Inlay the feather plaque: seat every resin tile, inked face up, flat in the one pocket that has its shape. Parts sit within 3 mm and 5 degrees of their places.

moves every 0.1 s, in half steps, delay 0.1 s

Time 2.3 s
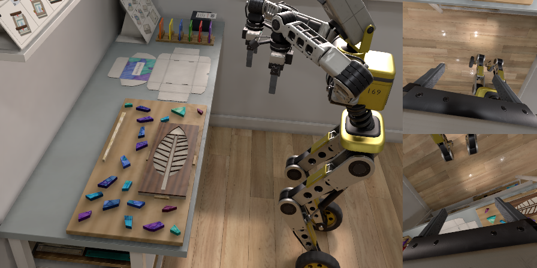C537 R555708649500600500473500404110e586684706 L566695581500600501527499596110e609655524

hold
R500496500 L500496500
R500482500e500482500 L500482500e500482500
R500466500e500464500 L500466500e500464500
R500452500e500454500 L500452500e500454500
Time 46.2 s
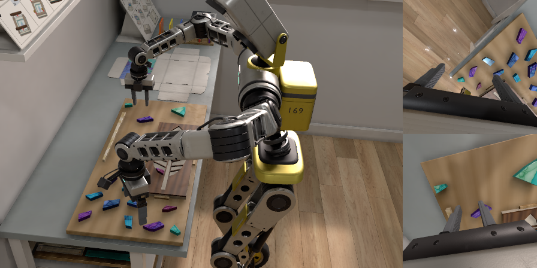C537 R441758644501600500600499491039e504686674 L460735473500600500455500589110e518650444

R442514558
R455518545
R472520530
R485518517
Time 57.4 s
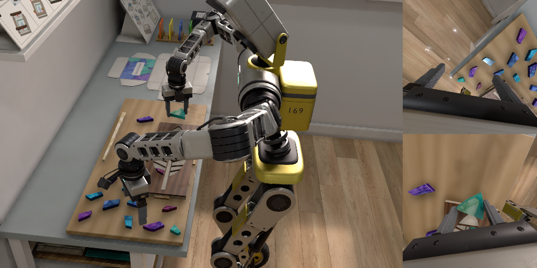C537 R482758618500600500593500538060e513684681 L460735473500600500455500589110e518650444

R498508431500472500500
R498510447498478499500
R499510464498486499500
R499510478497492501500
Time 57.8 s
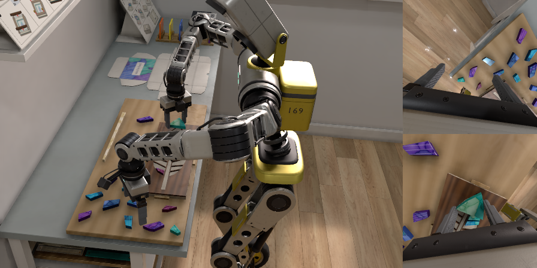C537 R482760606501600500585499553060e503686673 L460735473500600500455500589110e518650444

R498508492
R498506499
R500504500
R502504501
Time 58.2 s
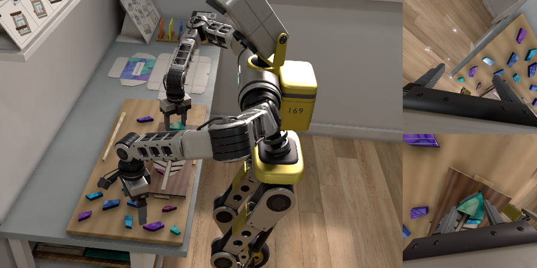C537 R482761605500600499584500554060e502687672 L460735473500600500455500589110e518650444

hold
hold
R500500500
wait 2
R500502500503500499500
R500506500
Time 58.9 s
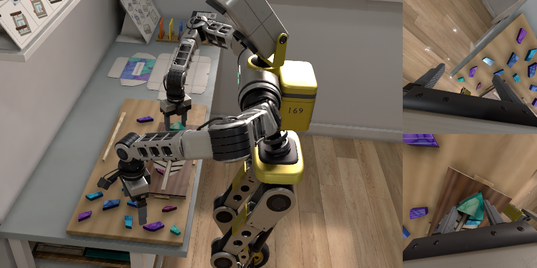C537 R482762605500600500584500554060e502687672 L460735473500600500455500589110e518650444

R500510500
R500512500
R498512499
R498510499
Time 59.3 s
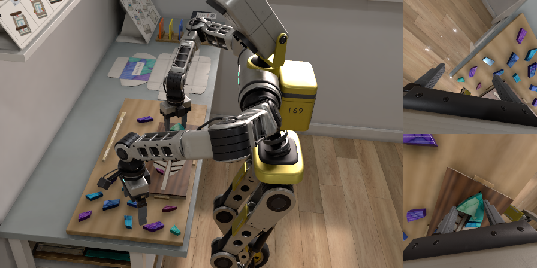C537 R482764605500600500584500554060e502689671 L460735473500600500455500589110e518650444

R500508500
R500506500
R500504500500500500504
hold
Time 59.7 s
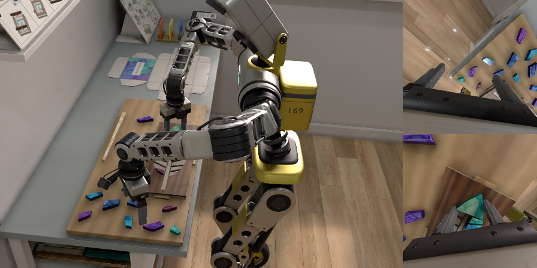C537 R482765605500600500584500554060e501689671 L460735473500600500455500589110e518650444

hold
hold
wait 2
R500488500
R498476499500502500500
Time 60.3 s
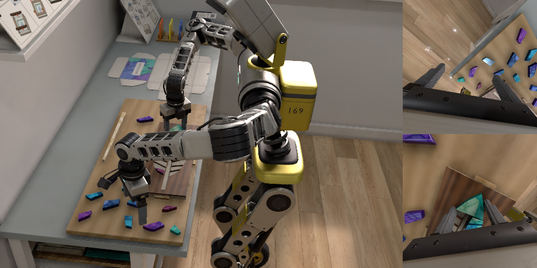C537 R482765605500600500584500554064e502689671 L460735473500600500455500589110e518650444

R484470492500508500500
R467472482500516500500
R440478467500526500500
R420486457500536500485
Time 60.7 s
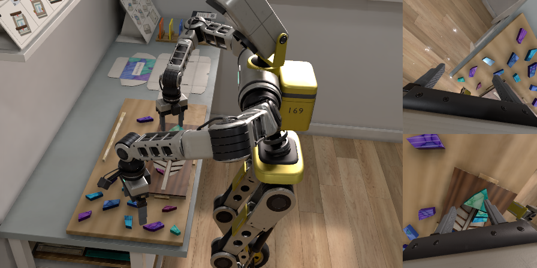C537 R475759601500600500590500544064e498687667 L460735473500600500455500589110e518650444

R410496451500542500500e449498438
R410504451500542500500
R422510459499536502500
R441516470499528502500
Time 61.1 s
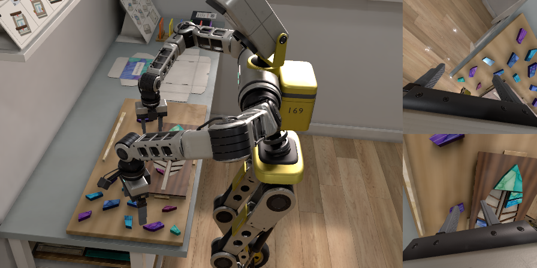C537 R457759591501600500599499515049e488688654 L460735473500600500455500589110e518650444

R462518481499518502500
R479518489500510500500
R490516494
R497514498
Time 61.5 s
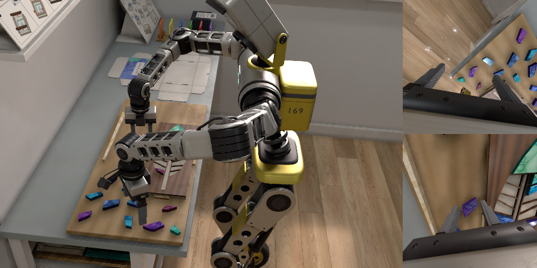C537 R451763588501600500600499506049e486691649 L460735473500600500455500589110e518650444

R500510500501500503500
R502506501
hold
hold
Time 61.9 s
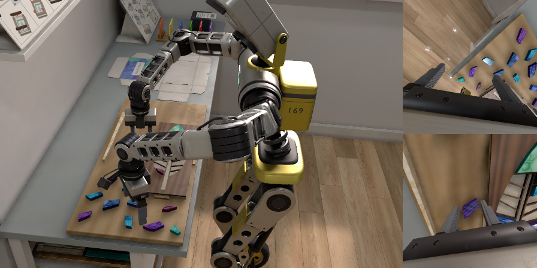C537 R451764588500600500600500506049e486691649 L460735473500600500455500589110e518650444

hold
R499508502
R499516502498500499500
R501518503
R500514500
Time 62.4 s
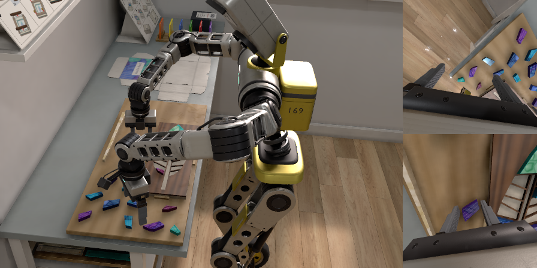C537 R451767589500600499600500506049e486693649 L460735473500600500455500589110e518650444

R500510500
R500506500
hold
hold
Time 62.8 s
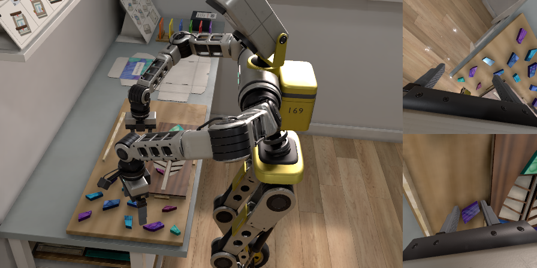C537 R451768589500600500600500506049e486694649 L460735473500600500455500589110e518650444

R500500500500500500491
hold
hold
hold
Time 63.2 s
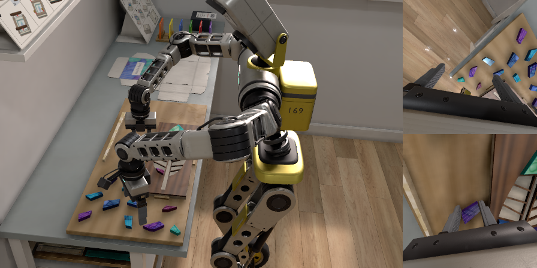C537 R451768589500600500600500506041e486694649 L460735473500600500455500589110e518650444

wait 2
R500484500
R501468498500498500500
R506460494500486500500
R515464488500470500500
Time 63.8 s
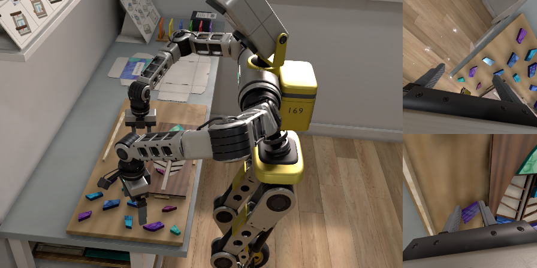C537 R452763588500600499599500510041e486691649 L460735473500600500455500589110e518650444

R522470480500446500500e495478497
R530478471500426500500e491480487
R537484464500412500500e491484485
R542492460501404498500
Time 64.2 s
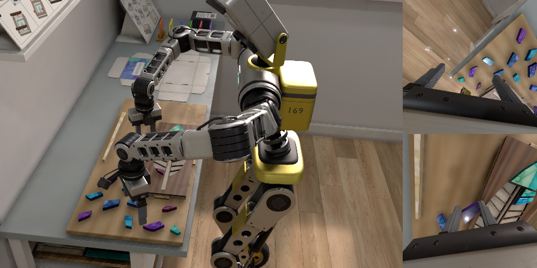C537 R458758583500600500582500557041e485687648 L460735473500600500455500589110e518650444

R543496461501400498500
R543500461500398500500
R542500460498398499500
R543500458498398499500e489494469
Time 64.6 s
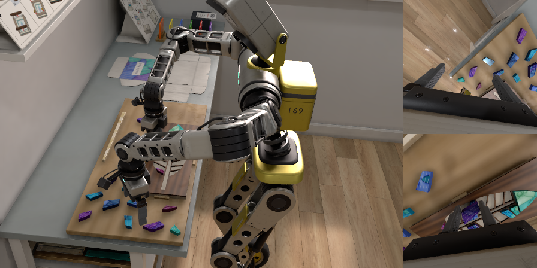C537 R467757574501600500521500598041e483687642 L460735473500600500455500589110e518650444

R543500461500398500500e489490469
R543500461500398500500e490494468
R542500460498398499500e490498463
R542500460498400499500e491494466
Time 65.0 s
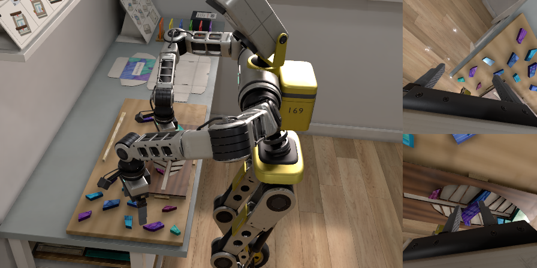C537 R476758566501600500448500586041e480686635 L460735473500600500455500589110e518650444

R540502462500406500500
R536506466500414500500
R529510473500428500500
R523510479498444499500
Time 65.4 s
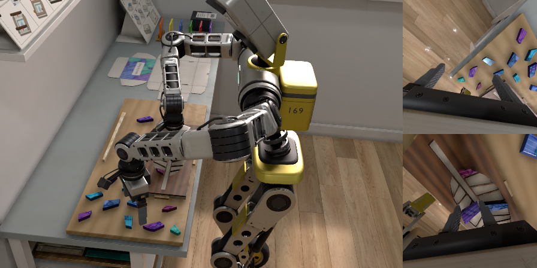C537 R484759558500600501408500538041e479685628 L460735473500600500455500589110e518650444

R516510486498464499500
R508510491500480500500
R502508497
R500506500500498500500
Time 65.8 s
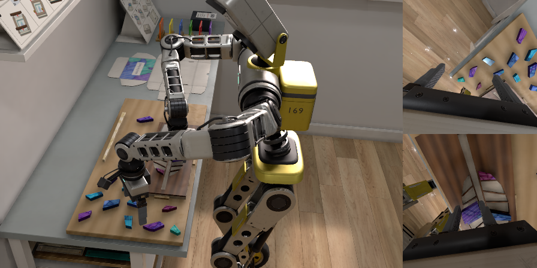C537 R486761556500600501402500520041e479686625 L460735473500600500455500589110e518650444

R500506500
R500504500
hold
hold
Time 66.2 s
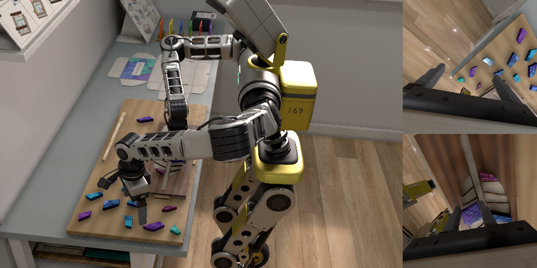C537 R486762556500600500402500520041e479687625 L460735473500600500455500589110e518650444

hold
R500502500
R497508501
R497512501
R500512500499500502500
R500510500
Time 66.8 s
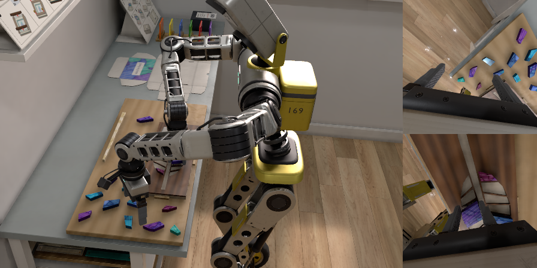C537 R486764556500600500402500520041e479688625 L460735473500600500455500589110e518650444

R500510500
R500510500
hold
R500504500500500500504
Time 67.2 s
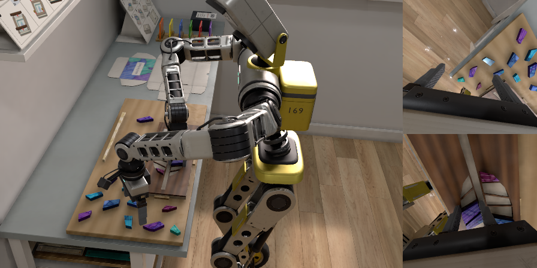C537 R486765556499600500402499520041e479689625 L460735473500600500455500589110e518650444

hold
hold
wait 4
L500498496
L500496488499496502500
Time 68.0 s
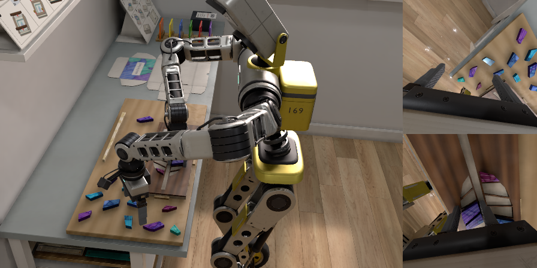C537 R486765556500600500402500520045e479689625 L460735473500600500455500589110e519650443

L498496480501494503500
L499494471501492503500
L499494464501490503500
L499494460501488503500
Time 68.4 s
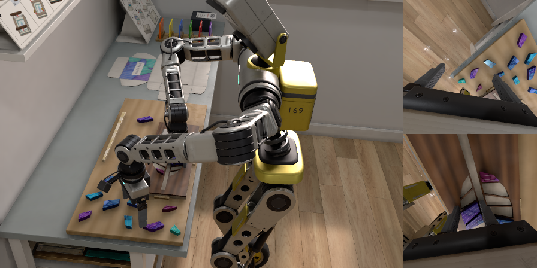C537 R486765556500600500402500520045e479689625 L460734468498600500450499587110e523652441

L503496454502486504500
L505498454504484505500
L508500453505484503500
L508506453506484501500
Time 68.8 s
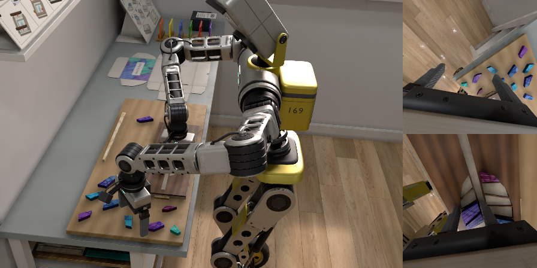C537 R486765556500600500402500520045e479689625 L460733458495600502441495581110e530658437

L508512458508484503500
L508518465509484501500e528546485
L507524474512486500500e523556486
L505532484513490499500e516562489
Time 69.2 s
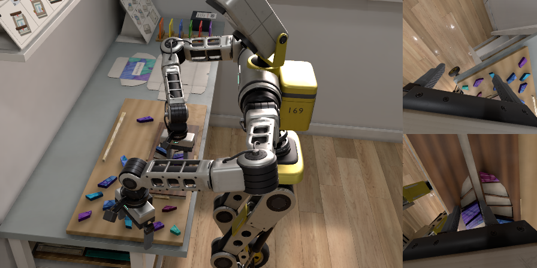C537 R486765556500600500402500520045e479689625 L462736450493599508433489573110e536669433

L500536496513492499500e507566493
L495540508514496497500
L487540520514500497500e487570501
L480540532514502497500e479566508
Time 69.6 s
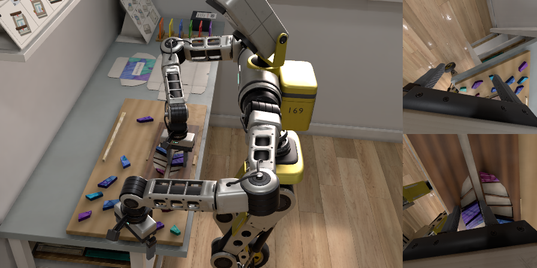C537 R486765556500600500402500520045e479689625 L462744450494598519429483569110e536684433

L471534546514506497500e465564514
L467532557512512496500e455560519
L459524566509516496500e445550524
L453514572507518497500e437540529
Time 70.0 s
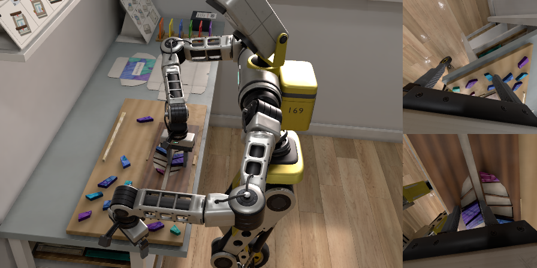C537 R486765556500600500402500520045e479689625 L455751461498596528433478571110e526696437

L451506575504520498500e432528533
L451498578501522498500e429522538
L450492580498522499500e427512542
L449488581497520501500e428502544
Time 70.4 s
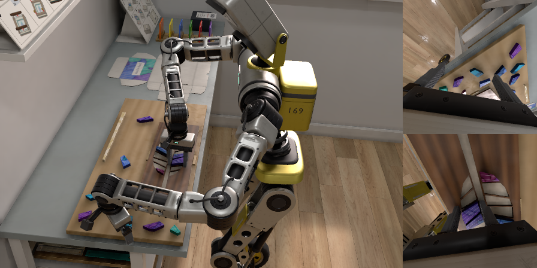C537 R486765556500600500402500520045e479689625 L445752477505595530445478580110e510701445

L449486581494518501500e427494549
L452484581490516501500e428484552
L453484579487514501500e434476553
L454484573486512503500e437472555
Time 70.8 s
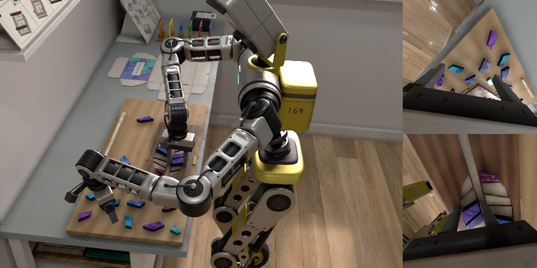C537 R486765556500600500402500520045e479689625 L434749494508597524456482588110e495698456

L458482568485508505500e444468555
L461482558484506507500e454470551
L465482549484504507500e460468548
L470484540487502506500e466466543
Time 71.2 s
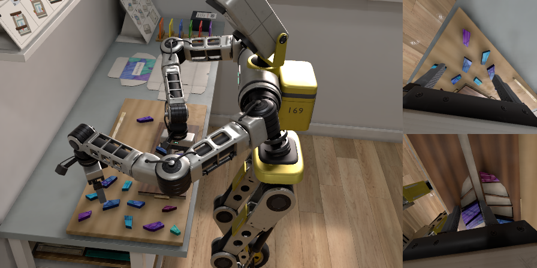C537 R486765556500600500402500520045e479689625 L425745508506599512462491592110e484692467

L473482532489502507500e476470535
L477484526489502507500e480478532
L483488520491500506500e485478524
L487490513492500505500
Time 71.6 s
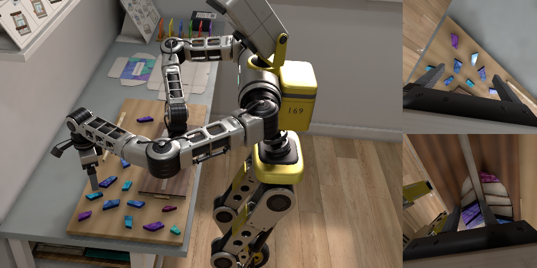C537 R486765556500600500402500520045e479689625 L420742515502600502463498593110e479686474

L491494506
hold
L500500500
hold
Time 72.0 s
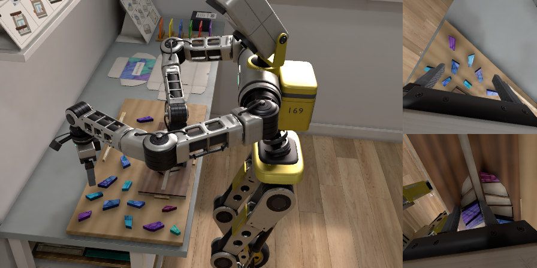C537 R486765556500600500402500520045e479689625 L418741516500600500463500593110e478685476

L500500500
R500500500
R500492500 L500510500
R500480500 L500524500500500500460
R497470512500506500500 L501546498499500502460
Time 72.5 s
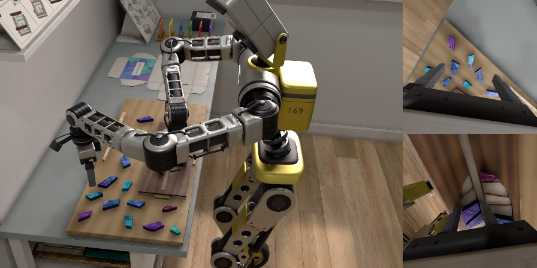C537 R486764556500600500402500520045e479688625 L418743516500600500463500593089e478686476

R495464530500514500500 L501566498499500502460
R493464557500524500500 L501572498500500500460
R488466580500534500500e517468579 L498566499500500500479
R487468600501544498500 L500552500
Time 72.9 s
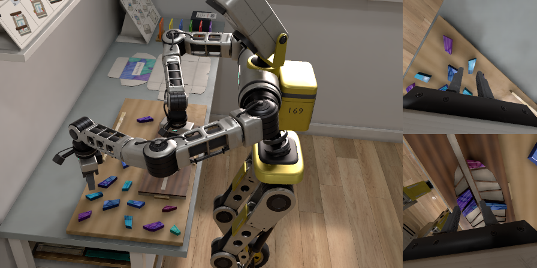C537 R484756568499600500407499536045e481683637 L418757516500600500463500593028e479692477

R486470614501552498500 L501540503
R484472620500554500500 L500526500
R486476621500554500500 L500518500
R486478621501552498500 L498510499
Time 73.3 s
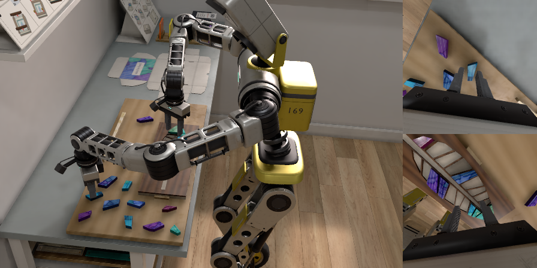C537 R481750592500600499428500569045e493678662 L418763516500600500463500593028e479695478

R484478620503552499500 L500506500
R484476620502554501500e591486580
R484476620500554500500e592486567
R484478620501552498500e590492556
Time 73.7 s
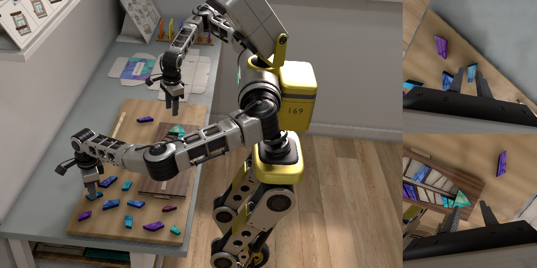C537 R477745618500600500461500592045e512676680 L418764516500600500463500593028e479696478

R484478620501552498500e586496544
R484478620502554501500
R486476621502554501500
R485478615500550500500
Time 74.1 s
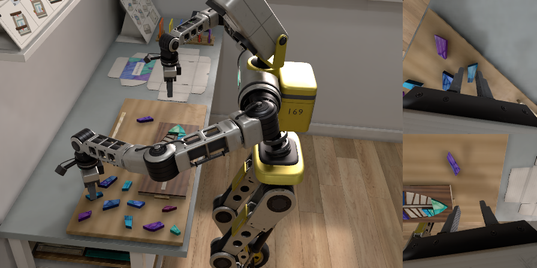C537 R474740644500600500499500600045e530676688 L418764516500600500463500593028e479696478

R485480606501546498500
R489484590503540499500
R492486570502532501500
R494490548500520500500
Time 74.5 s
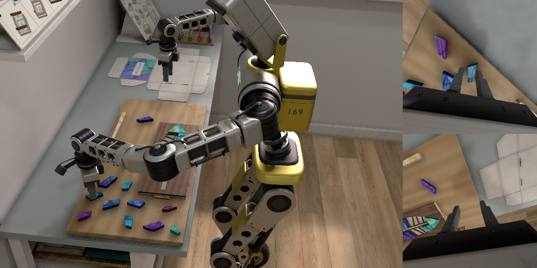C537 R471736663500600500529500596045e538677691 L418764516500600500463500593028e479696478

R494494529500512500500
R497498512
R500500504
hold
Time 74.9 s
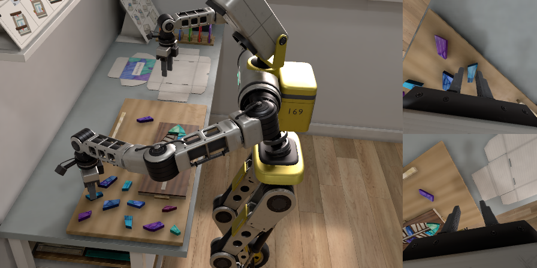C537 R471736667500600500534500594045e539678691 L418764516500600500463500593028e479696478

hold
L499510502
L498516503
L498518503
L498516503
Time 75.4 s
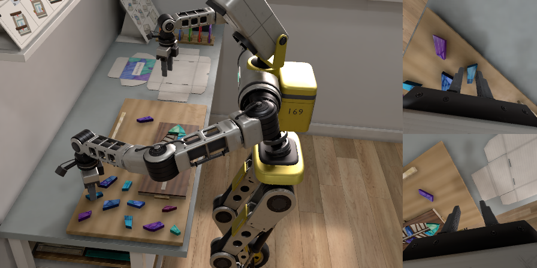C537 R471736667500600500534500594045e539678691 L418766516500600500463500593028e479697479

R500500500500502500500 L499512502
L500506500
hold
L500500500500500500491
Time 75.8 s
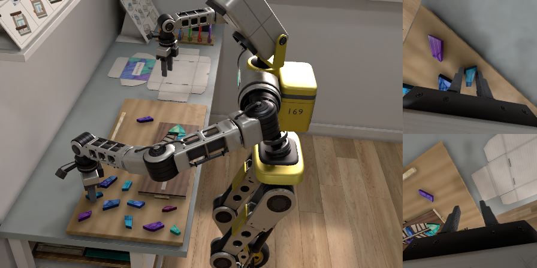C537 R470736667500600500535500594045e539678691 L418768517500600500463500593028e478698480

hold
hold
L500500500
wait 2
L500484500
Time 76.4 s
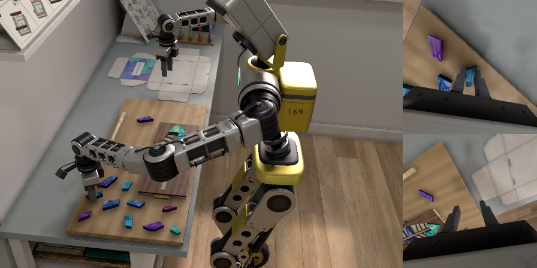C537 R470736667500600500535500594045e539678691 L418768517500600500463500593021e478698480

L502468501500498500500
L510460514500488500500
L526464530500474500500
L544470554500454500500
